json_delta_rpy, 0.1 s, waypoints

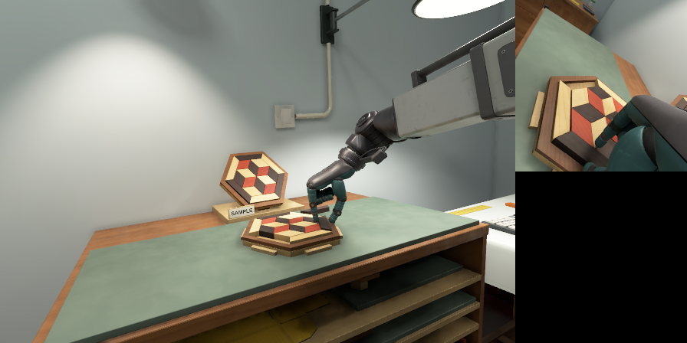R 682 -108 883, 4 4 -100, 67 74 6, 6, tips 15 28 122, 16 65 122, 7 33 70, -8 28 65, -17 31 56. Base. Camera 269 353 1077, 82 -56 -13, -57 -82 -6

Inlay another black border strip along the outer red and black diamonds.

{"arm": {"position": {"x": 11.4, "y": -10.5, "z": 11.2}, "rotation": {"roll": 0.0, "pitch": 0.0, "yaw": -4.5}, "grip": 0.19, "thumb": {"thumb_x": 0.0, "thumb_y": -9.0, "thumb_z": 0.0}, "index": {"index_x": -1.0, "index_y": 10.0, "index_z": 1.0}, "middle": {"middle_x": 0.0, "middle_y": 1.0, "middle_z": 5.0}, "ring": {"ring_x": -0.1, "ring_y": 0.0, "ring_z": 2.9}, "little": {"little_x": -1.0, "little_y": 0.0, "little_z": 9.0}}, "base": {"forward": 0.7, "left": 0.4, "turn_left": 0.0}}
